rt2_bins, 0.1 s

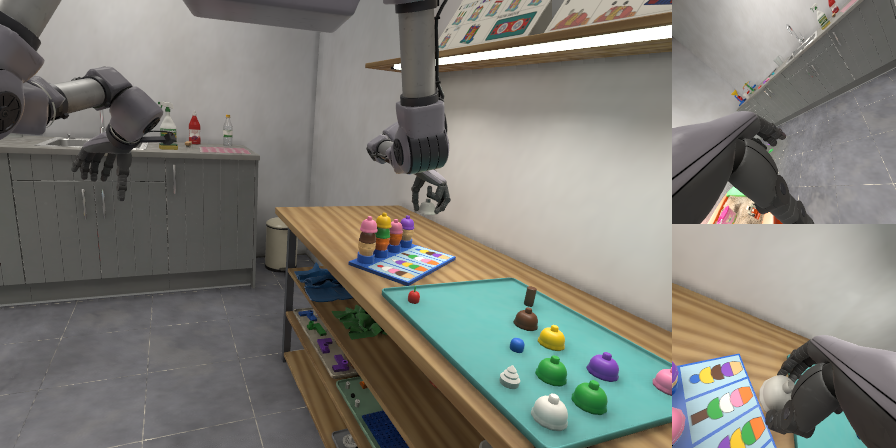R 389 -478 964, 0 1 -100, -27 -96 -1, 41, tips 15 17 125, 23 74 126, 5 72 125, -12 41 60, -27 39 54. L 312 334 1008, 9 22 -97, -76 -61 -21, 96, tips 15 12 123, 26 -105 124, 5 -106 125, -16 -106 122, -40 -102 103. Base. Camera -678 14 1211, 94 -20 -27, -19 -98 8

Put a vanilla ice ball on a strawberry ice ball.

0 147 137 130 128 128 133 185 128 128 128 128 128 128 128 128 128 128 128 128 128 128 128 128 128 128 128 128 128 0 128 128 128 128 128 128 128 128 128 128 128 128 128 128 128 128 128 128
